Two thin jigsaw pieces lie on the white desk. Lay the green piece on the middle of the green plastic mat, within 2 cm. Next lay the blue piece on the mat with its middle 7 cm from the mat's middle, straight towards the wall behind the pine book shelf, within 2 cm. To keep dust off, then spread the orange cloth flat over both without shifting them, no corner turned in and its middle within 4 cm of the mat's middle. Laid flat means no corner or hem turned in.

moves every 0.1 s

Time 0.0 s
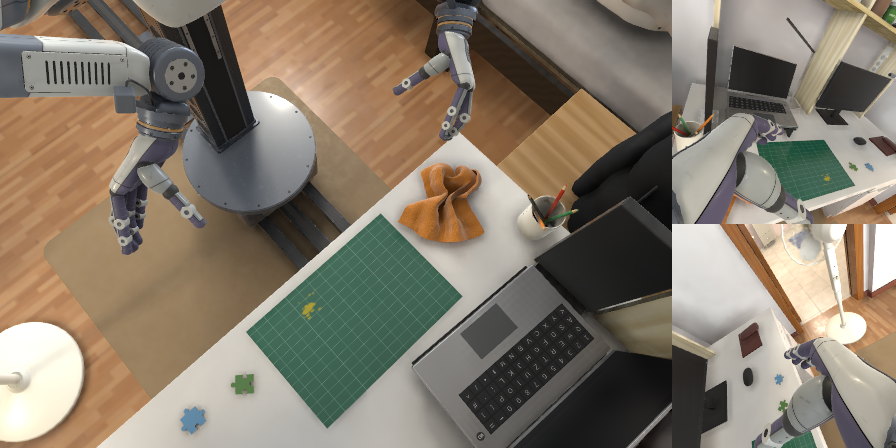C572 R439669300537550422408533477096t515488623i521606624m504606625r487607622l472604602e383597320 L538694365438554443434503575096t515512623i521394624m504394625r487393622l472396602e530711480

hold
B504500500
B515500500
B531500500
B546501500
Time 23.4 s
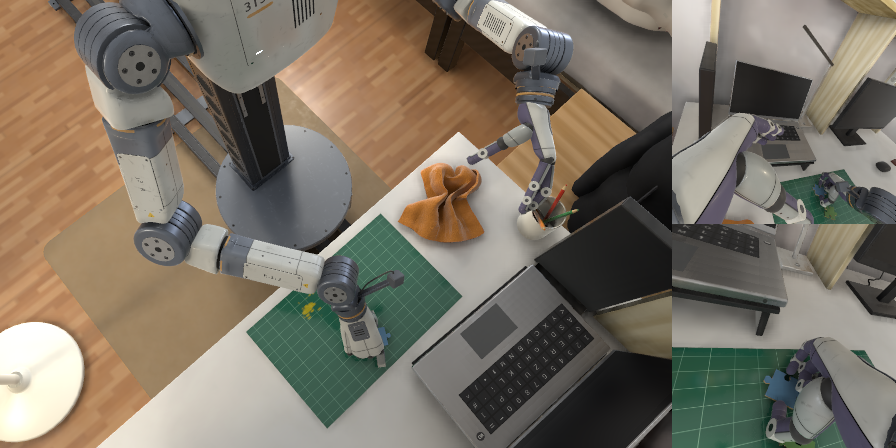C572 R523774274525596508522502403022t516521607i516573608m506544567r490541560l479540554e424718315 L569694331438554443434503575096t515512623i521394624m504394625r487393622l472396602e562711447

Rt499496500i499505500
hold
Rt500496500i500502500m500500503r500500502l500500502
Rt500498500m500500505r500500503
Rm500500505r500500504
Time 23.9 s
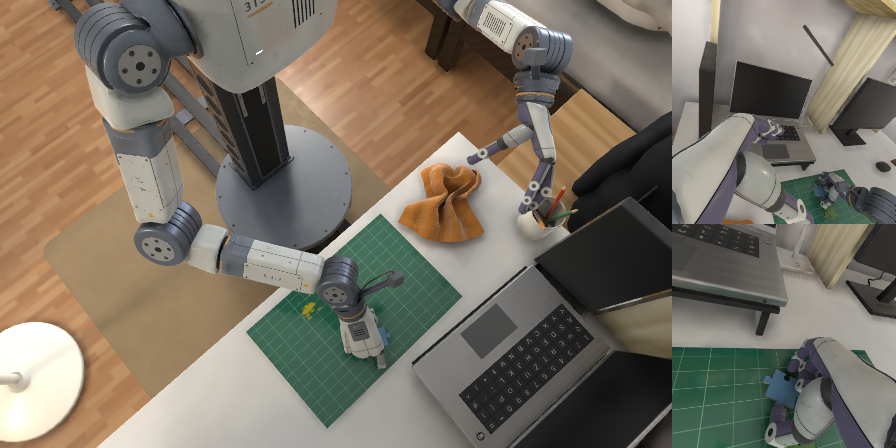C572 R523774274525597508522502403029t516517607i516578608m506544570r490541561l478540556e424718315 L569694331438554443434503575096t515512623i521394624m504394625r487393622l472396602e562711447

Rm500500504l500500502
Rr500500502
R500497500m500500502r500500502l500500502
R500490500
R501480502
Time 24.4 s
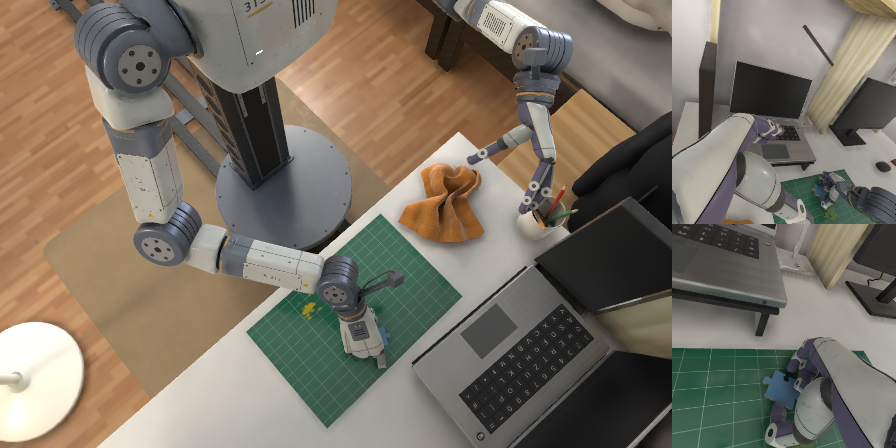C572 R523772274525597508522502403029t516516607i516577608m506544574r490541565l478540558e424718315 L569694331438554443434503575096t515512623i521394624m504394625r487393622l472396602e562711447

R502472506r500499501l500499501
R503467514e499497496
R505465523l501499501e501499498
R506467530e504501502
R507472532e507504506
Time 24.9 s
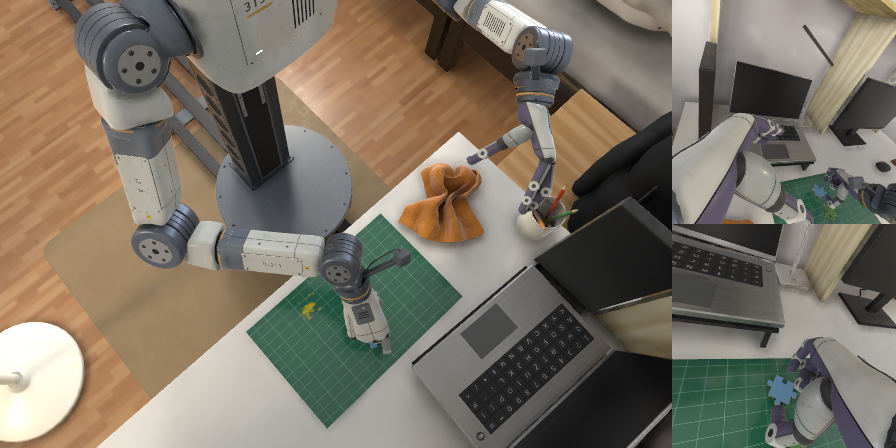C572 R525757282525596507522502403029t516516607i516577608m506544574r490540566l479539559e424718314 L569694331438554443434503575096t515512623i521394624m504394625r487393622l472396602e561711447

R505482525e506503506
R503491514
R501498505
hold
hold
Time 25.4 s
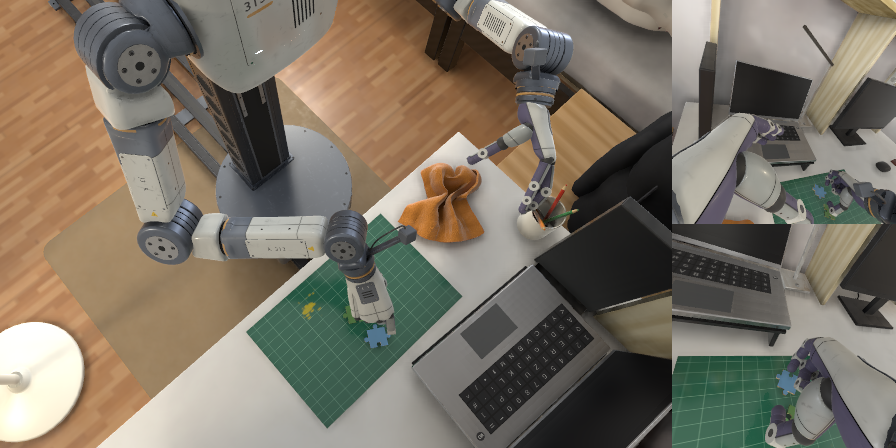C572 R526752289525597507522502403029t516516607i516577608m506544574r490540566l479539559e426719316 L569694331438554443434503575096t515512623i521394624m504394625r487393622l472396602e561711447

Ri500501500
Rt501498503i499503504
Rt502492511i498511513
Rt501483516i499521516
Rt499476513i500522511
Rt498480506i501513504
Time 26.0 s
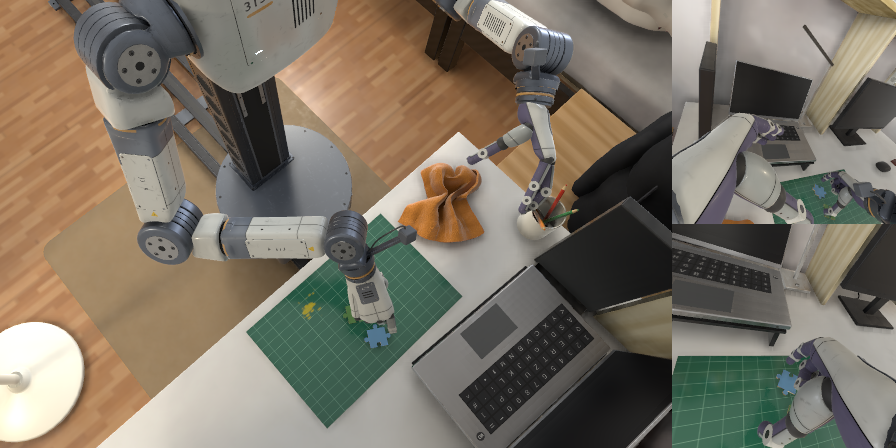C572 R526752289525597508522502403062t517496624i515602624m506544574r490540566l479539559e426719316 L569694331438554443434503575096t515512623i521394624m504394625r487393622l472396602e561711447

Rt499489501i501507500
Rt499495499
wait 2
Lm500501500
Li498500500m500515500r500508501l500501501
Li496500500m500547485r500538496l502520507
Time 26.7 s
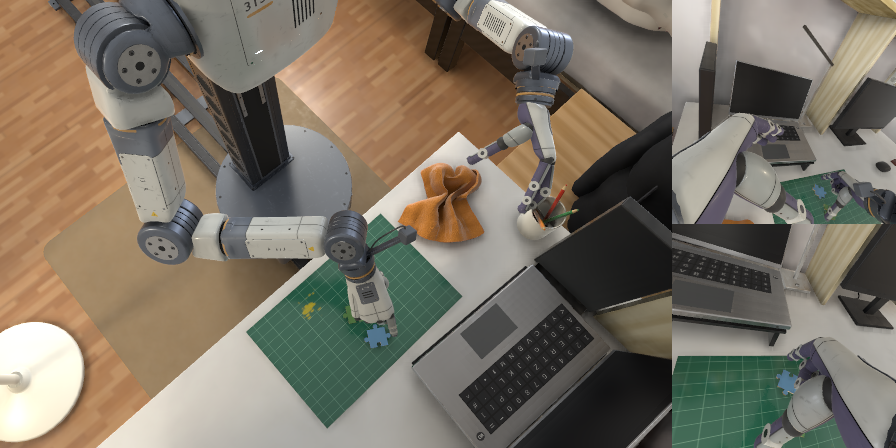C572 R526752289525597508522502403072t515487623i515606624m506544574r490540566l479539559e426719316 L569694331438554443434503575096t515512623i520394624m504402625r487398622l472397603e561711447

Li495500500m501556465r502563471l505552499
Lm502543453r502555450l507563472
Li498500500m502519463r502529451l505543452
Lr501506471
Ll500500480
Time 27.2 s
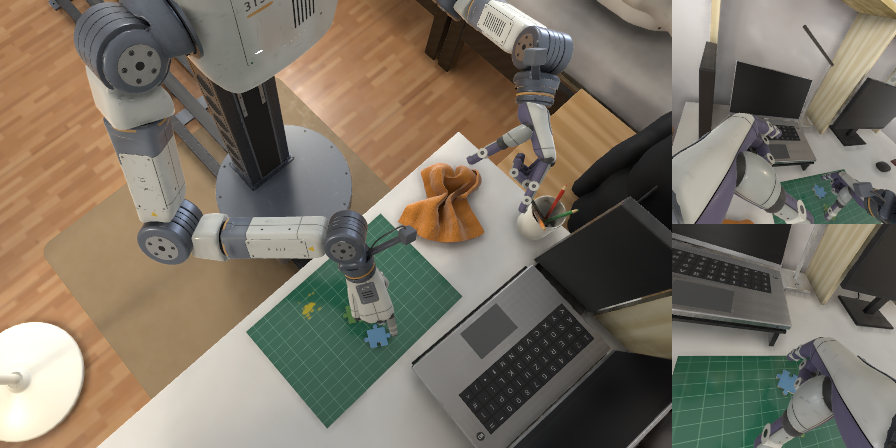C572 R526752289525597508522502403072t515487623i515606624m506544574r490540566l479539559e426719316 L569694331438554443434503575072t515512623i516395624m506456575r490460568l478461563e561711447

Lr501499497
R503499507500502499500t500512502i500488502 L501508501501498499500t500489501i499511501m500500499
R507497520500505496500 L503521503504496497500
R512496535500507493500t500512501i500485501 L504536505507493495500t500486501i500513501r500500499
R515495544500509491500t500510500i500488500 L505546507509490494500t500488500i500513500
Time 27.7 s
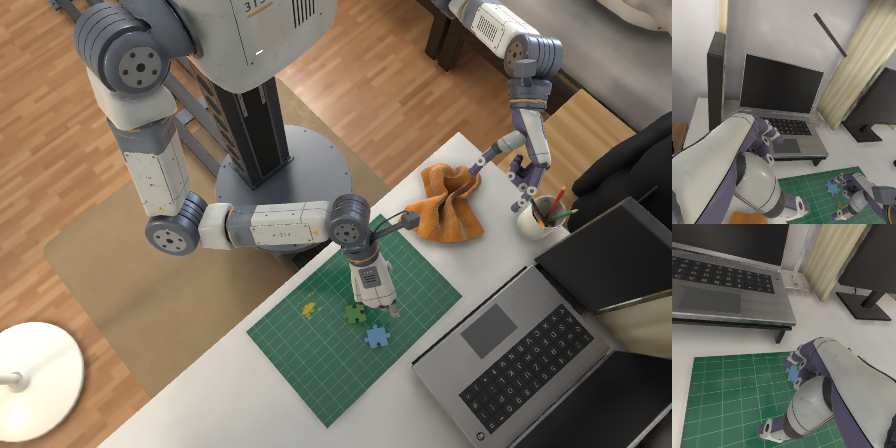C572 R529751298531595506516501401052t515500625i515591626m506544574r490540566l479539559e427721321 L570704332444560443429501571052t515499624i515408625m506456574r490460566l478461560e559712449

R518495549500510491500t500509500i500489500e515514533 L505551508510489493500t500487500i500513500
R518495551500511490500t500510500i500488500e516512535 L506553507511489493500t500487500i500512500
R518495551499511490500t500510500i500489500 L507553507511489492500t500495500i500504500
R518495550499511490500t500509500i500496500 L506552507511489492500t501482498i502517498m500500498r500500498l501499498
R519497551500510490500t500509500i500495500 L505553507511489492500t500498500i500503500m500500501r499500500l500500499
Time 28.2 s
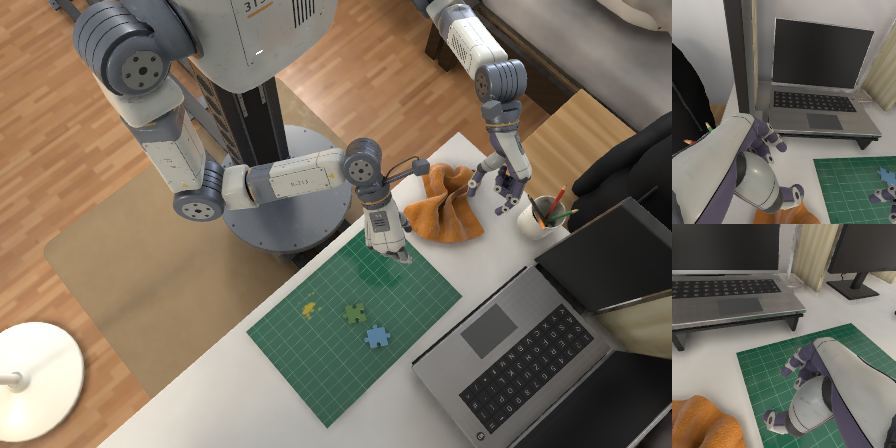C572 R538748322547588498498499400030t515515625i515577626m506544574r490540566l479539559e435727339 L574730336463576446417499556024t516481624i516427625m506456573r490460565l479461559e550717453

R518500550500510490500t500502499i500494499e517505538 L505553506511488493500t500498500m500500501r500500501
R517506547500509491500t501516497i502479495m500500497r500500498l500500498e515502533 L505553504509489493500i499495501m500500501r500500501l500500501
R515516541500507493500t500504499i500496499m500499500r500501500l500501500e514500519 L504550503507492494500
R511524531500505496500t501517497i501487497m500500498r500500498l500500499e511498504 L502546502505495496500
R506528516t499495501i498511502m500500502r500500501l500500501e508498489 L501538502
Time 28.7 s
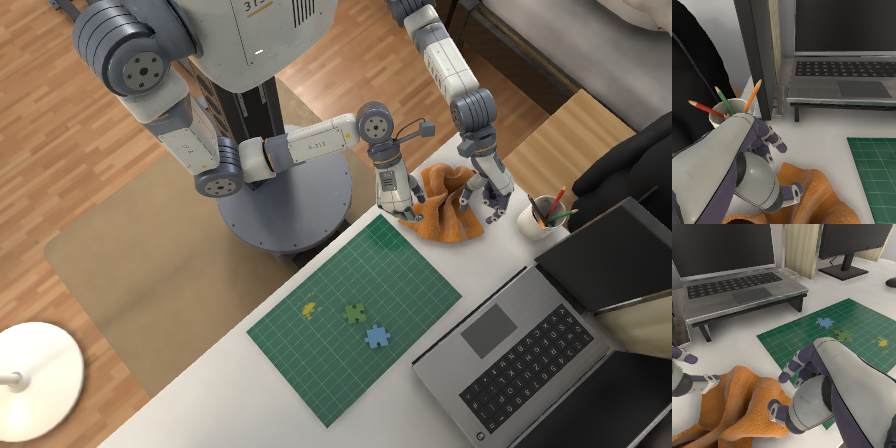C572 R545754341556582491485500401009t516529623i516562623m506543573r490540565l479539559e441728351 L576754338476585452410500544028t515483624i515424625m506456574r490460566l479461560e538722451

R502522505i499509502e504498487 L500526501
R500513500e501499491 L500513500
hold
hold
hold
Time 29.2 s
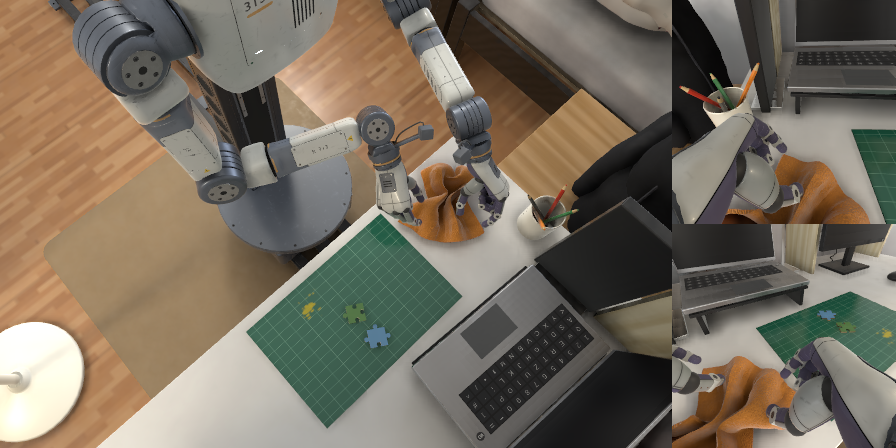C572 R545759342556582492485500401023t515520624i515573625m506544575r490540566l479539559e443727348 L576759338477585452410500544028t515483624i515424625m506456574r490460566l479461560e536723451

R500508500 L503507500500507500500
R500516500 L505515500500513500500
R500521500 L506520500501516500500
R500519500500500499500 L504519500500515501500
R499517500 L502516500500511500500
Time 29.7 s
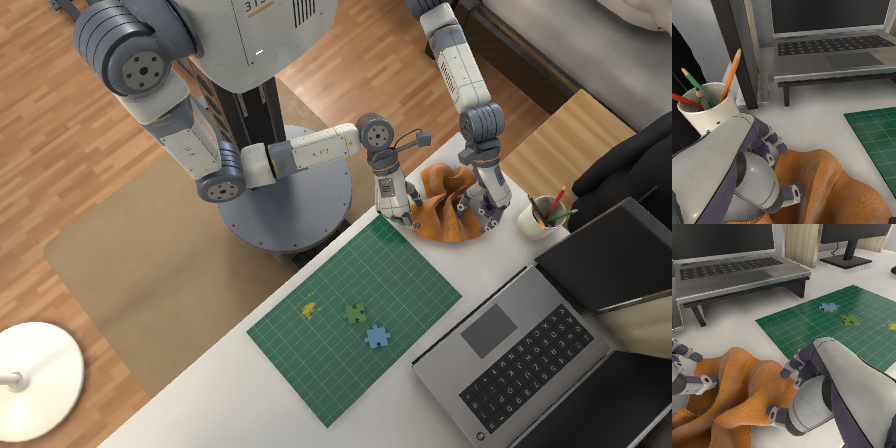C572 R546766342557582492485500401023t515520624i515573625m506544575r490540566l479539559e442727349 L577766338467585458421500562028t515483624i515424625m506456574r490460566l479461560e547718452

R499514500 L501513501500507500500
R500511500 L499511500
R500508500 L501508500
R500505500 L500505500
hold
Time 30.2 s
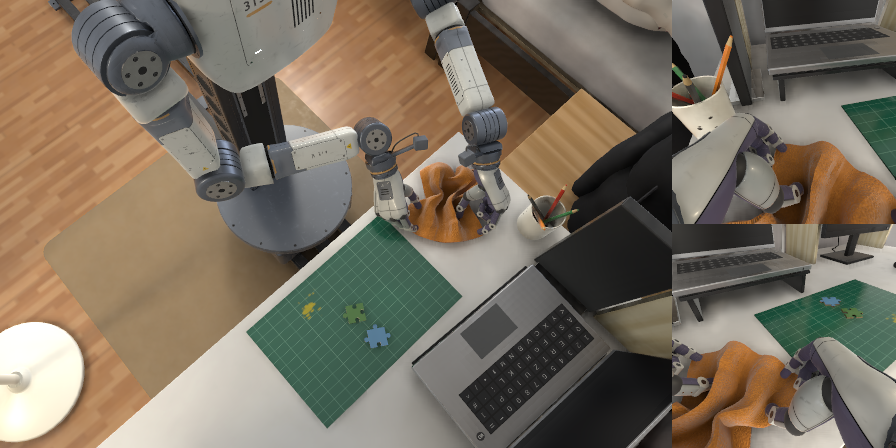C572 R545770342558581492485500401022t517521624i515573625m506544575r490540566l479539559e442728349 L577770339466585460424500565028t516483624i515424625m506456574r490460566l479461560e550717452

Lt499500500
Rt497499501
hold
Rt498504500i499495500 Lt499495500i499505500
Rt499505500i500495500 L500503500i500505500
Ri500495500 Li500505500
Rt498505500i500494500 L500504500t499496500i500506500
R500504499t498505500i500494500 Lt499496500i500506500
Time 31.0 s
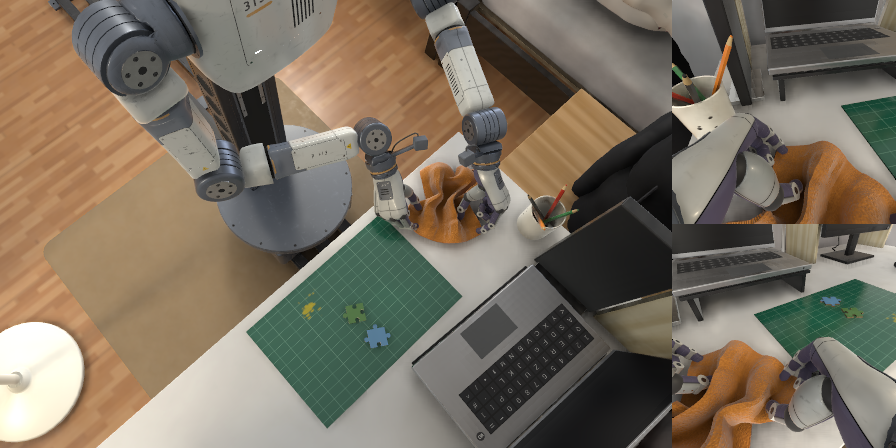C572 R545770342558581492486500401016t517525625i515569626m506544575r490540566l479539559e442728349 L577770339466585459424500565022t516479624i515429626m506457574r490460566l479461560e550717452

Rt498505500i500494500 Lt499496500i500506500
Rt498506500i500493500 L499504500t499495500i500507500
Rt497506500i500493500 Lt499495500i500506500
Rt498506499i501493499 Lt499495500i500507500
R500504499t497507499i501492499 Lt498495500i500507500
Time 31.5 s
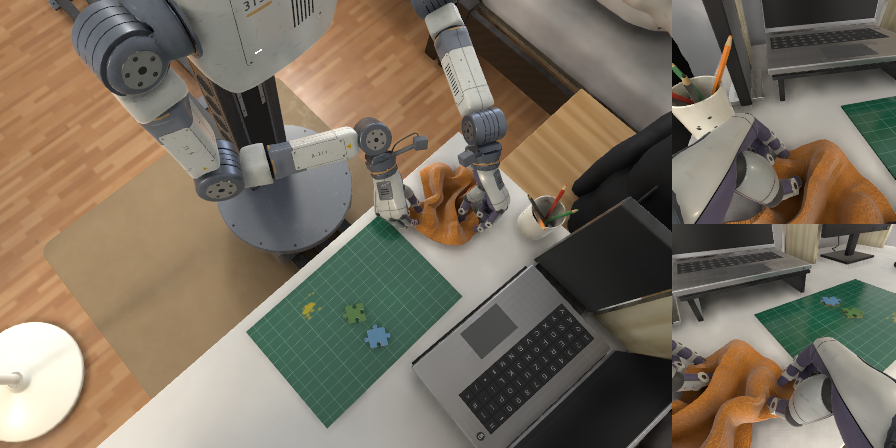C572 R545770342558581492486500401007t518530625i516560626m506544575r490540566l479539559e442728349 L577770338466585459424500565013t517474625i516437626m506457574r490460566l479461560e550717452

Rt497507499i501493500 Lt498494500i500507500
Lt498494499i501508499
Rt497501499i501493499 L500505500t498494499i501508499
Ri501492497 Lt498494499i501507499
Rt498518494i503480493m500500498r500500499l500500499 L500504500t498495500i501506499
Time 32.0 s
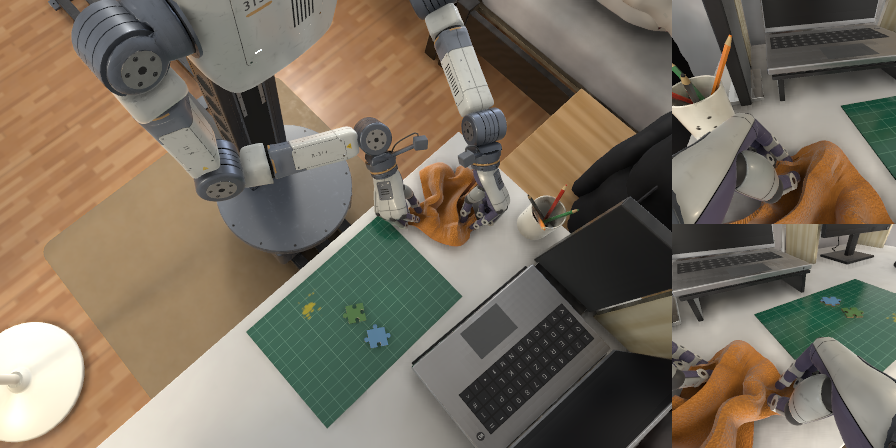C572 R545770342558581492485500401002t518532625i516553626m506544575r490540566l479539559e442728349 L577770338466585459424500565002t517468624i516447626m506457574r490460566l479461560e550717452

R501504499t501535485i507467482m500500497r500500497l501500497 Lt498495500i501505499
Rt503546475i508459471 Lt498498499i500502499
Rt503546475i506460471m500500497r500500497 Lt500482494i503519493m500500498r500500499l500500499
Rt504545475m500500497r500500497l501500498 Lt502466484i507534481m500500497r500500497l501500497
Rm500500497l500500498 L499504500t504455475i510542470m500500497
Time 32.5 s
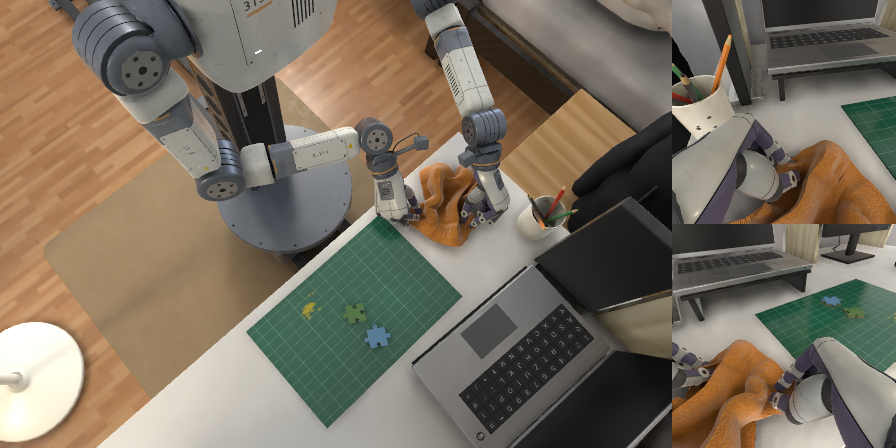C572 R546770342558581492486500401000t517534625i517551625m506544571r490540563l479539556e442728349 L577770338466585459424500565000t517468625i517450625m506456573r490460566l479461559e550717452

Rm500500497r500500497l500500498 Lt504455475m500500497r500500497
Ri510458470m500500497r500500497l500500498 Lm500500497r500500497l501500497
Rm500500497l500501498 L500504500m500500497
Rm500500497r500501497l500501498 Lm500500497r500500497
Rm500500497 Lm500500497r500500497l500500498
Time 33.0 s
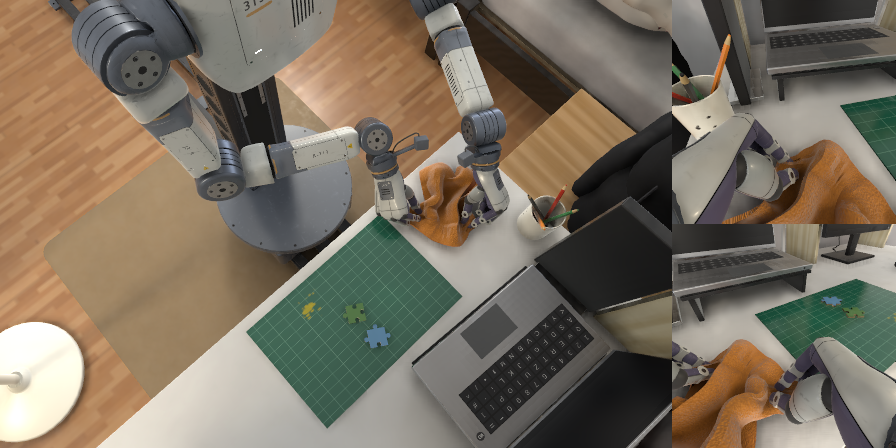C572 R546770342558581492486500401000t517535624i517551626m506544565r490540558l479540552e442728349 L577770338466585459424500565000t517465624i517449625m506456568r491460560l480461554e550717452

R498503498l500501499 L499503500m500500497l500500498
R492494497500499501500m500501498r499501499l500501499 L493495502m500500497r500499497
R484483495500498501500 L485485504m500500497l500499498
R478471494501492502500i510457470r499501499l500501499 L477475505501498501500m500499498
R475464493502485502500r500502499e467498471 L474468506502496501500r499499499
